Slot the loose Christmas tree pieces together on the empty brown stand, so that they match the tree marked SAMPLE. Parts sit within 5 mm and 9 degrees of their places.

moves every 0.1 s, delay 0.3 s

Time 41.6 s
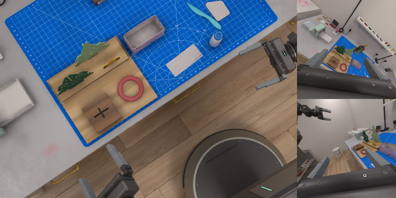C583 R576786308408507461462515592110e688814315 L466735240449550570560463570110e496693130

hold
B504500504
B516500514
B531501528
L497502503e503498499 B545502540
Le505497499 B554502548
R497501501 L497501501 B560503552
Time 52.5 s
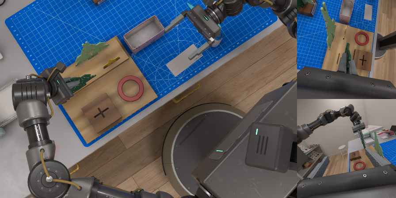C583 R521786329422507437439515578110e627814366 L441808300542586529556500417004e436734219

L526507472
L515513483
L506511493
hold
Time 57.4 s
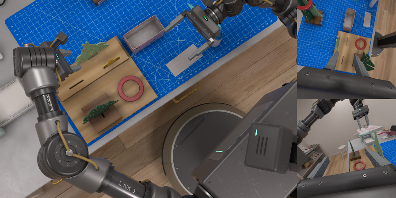C583 R521786329422507438439515578110e627814366 L440783321534592522556499417046e454716251

L504519510499500502500
L501511502
L500503500
hold
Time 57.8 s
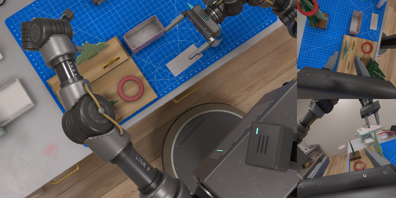C583 R521786330422507438439515578110e627814366 L442788332531593520556499417049e463721265

hold
L503508501501499500496
L505516503501499500487
L507523504
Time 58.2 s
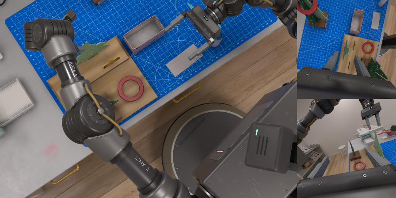C583 R521786329422507438439515578110e627814366 L442790332529594519556500417049e463722265

L507524505500500500481
L508523505
L506519504
L504511502
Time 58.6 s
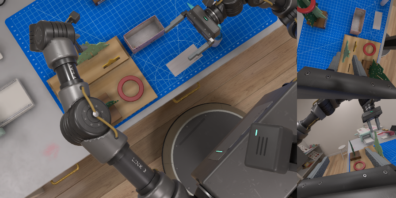C583 R521786329422507438439515578110e627814366 L444796334529593520556500417030e461725264

hold
hold
L500500500500500500472
hold
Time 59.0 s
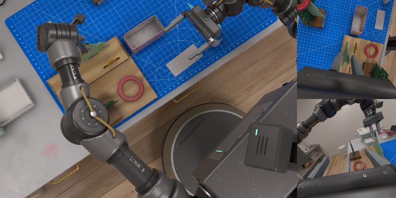C583 R521786329422507438439515578110e627814366 L446803335529593520556500417028e460729265

hold
hold
hold
hold
hold
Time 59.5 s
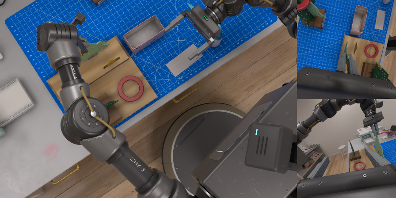C583 R521786329422507438439515578110e627814366 L446803335529593520556500417004e460729265

hold
L500488500
L501476500
L501462498500497500500e506479498
L501456495500493500500
L500453492500488500500
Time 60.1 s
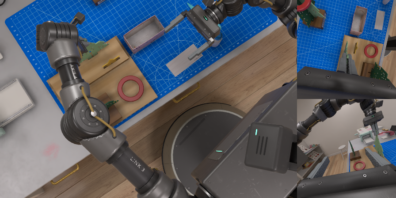C583 R520786329422507438439515578110e627814366 L446799335530593520556500417004e461727265

L501457489500484500500e490471473
L502463488500482500500e487475468
L502466488500481499500e489476469
L502468488500480499500
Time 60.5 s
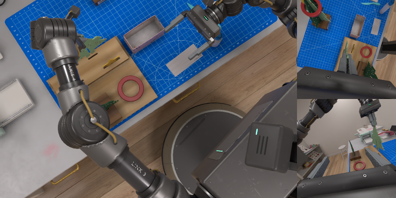C583 R521786329422507437439515578110e627814366 L446782332526594524568500426004e459717259

L501469488500480500500
L501470487500481500500e496480474
L501471486500481500500e498479475
L502473484500481500500e499480474
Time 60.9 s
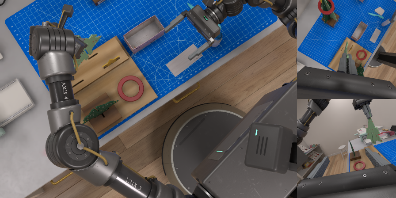C583 R521786329422507438439515578110e627814366 L447769328519593530585500447004e455709247

L503475482500481500500e499482474
L502478480500481499500e500484474
L503480479500480499500e501484474
L503483477500480500500e501484473
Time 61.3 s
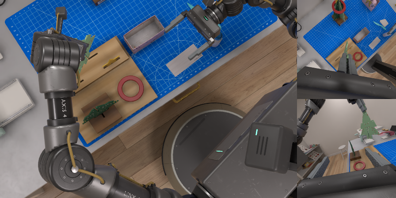C583 R521786329422507437439515578110e627814366 L448758322510593534596500471004e455701237

L504486475499481500500e503482473
L504489472499481500500e503484471
L505492469499480500500e502488471
L505496467500480500500e501491470
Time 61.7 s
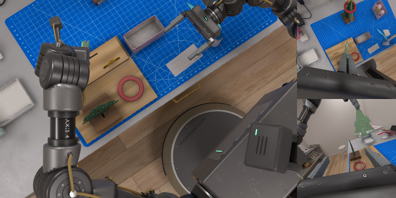C583 R521786329422507438439515578110e627814366 L449752314502593536600500494004e455696229

L505498465500480499500e503489468
L506500463500481499500e503490469
L506500463499481500500e506489470
L507502463499481500500e508489472
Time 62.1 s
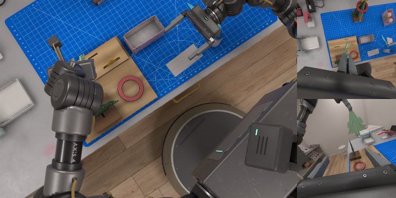C583 R521786329422507437439515578110e627814366 L451749300491593535597500524004e456690214

L506503465499482500500e507491475
L505508472500485500500
L503512482500490500500
L501511492
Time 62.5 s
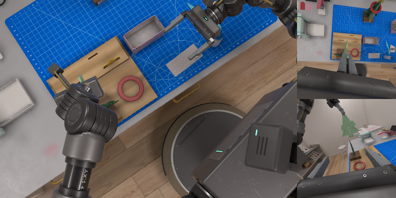C583 R521786329422507437439515578110e627814366 L453750286483593531588500548004e458686202

L500505498
hold
hold
hold
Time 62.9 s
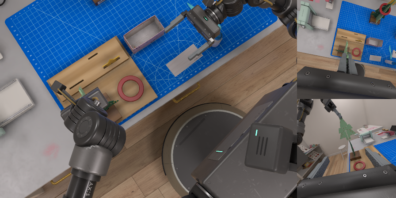C583 R521786329422507438439515578110e627814366 L454753281480593530583500556004e457687200

L499505499
L498511500
L499518500
L500522500
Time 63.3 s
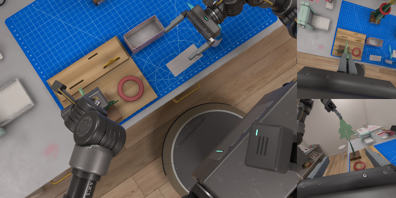C583 R521786329422507438439515578110e627814366 L454754281480593530583500556004e457687200

L500529500
L500534500
L500537500e489515507
L500538500e490515508
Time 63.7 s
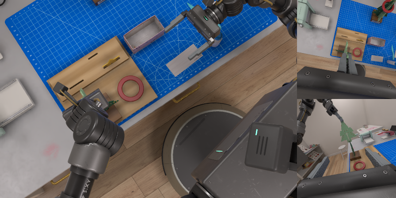C583 R521786329422507438439515578110e627814366 L454762281480593530583500556004e454691201

L501535500
L501532499
L500533499
L500535499
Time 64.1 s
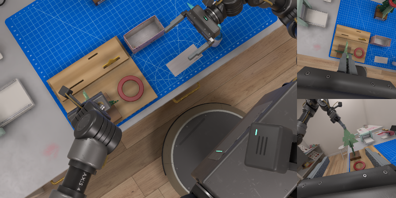C583 R521786329422507438439515578110e627814366 L454777281480593530583500556004e449697204

L500533500
L500527500
L501516500
hold
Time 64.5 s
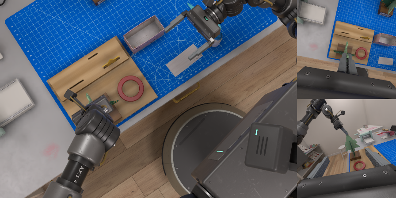C583 R521786329422507438439515578110e627814366 L454790281480593530583500556004e445705208

hold
hold
L500500500
hold
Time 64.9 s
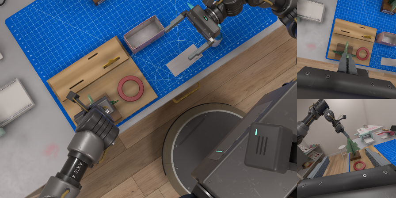C583 R521786329422507438439515578110e627814366 L454795281480593530583500556004e444708209

L499501500
L500503500
L500505499
L500506499e500500502
